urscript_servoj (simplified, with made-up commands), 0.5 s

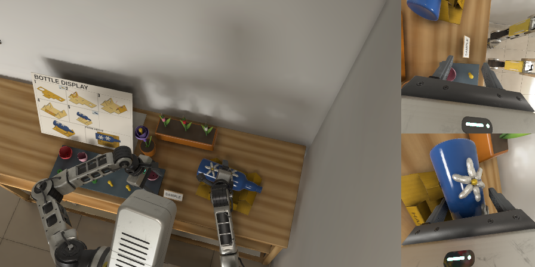R joints 14 6 -20 105 4 -75 -64, 519 -116 54, 64 14 -75, 76 -11 64, 91. L joints 56 46 -61 110 -92 81 -42, 398 110 133, -7 -44 -89, -99 14 1, 67. Torso joints 434. Camera 15 -240 1673, 37 14 -92, 26 -97 -4
right: servoj([0.2373, 0.1127, -0.3533, 1.8403, 0.0694, -1.3110, -1.1120])
right: rq_move(44)
left: servoj([0.9802, 0.8108, -1.0593, 1.9178, -1.6122, 1.4120, -0.7364])
left: rq_move(100)
set_torso([0.434])

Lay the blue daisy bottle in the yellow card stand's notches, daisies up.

right: servoj([0.1383, 0.1533, -0.3483, 2.1548, 0.0169, -1.3902, -1.1025])
left: servoj([0.9809, 0.8108, -1.0591, 1.9186, -1.6120, 1.4126, -0.7354])
